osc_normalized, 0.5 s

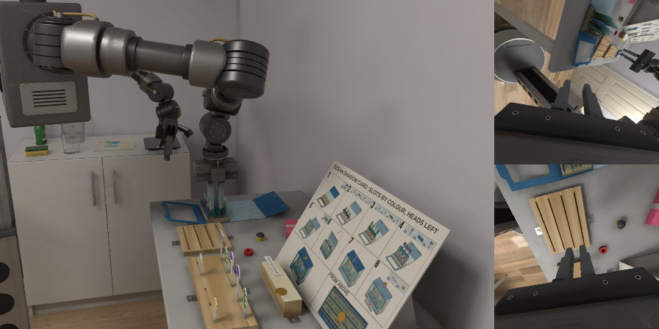R 421 -255 123, 1 0 -100, 97 -23 1, 13. L 444 191 140, -30 -77 -56, 4 -60 80, 24. Base. Camera -68 -1323 602, 46 84 -30, 88 -48 1

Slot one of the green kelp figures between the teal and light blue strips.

[-0.229, -0.697, 0.040, 0.000, 0.007, -0.007, 0.77, 0.000, 0.000, 0.000, 0.000, 0.000, 0.000, 0.56, 0.000, 0.000, 0.000]
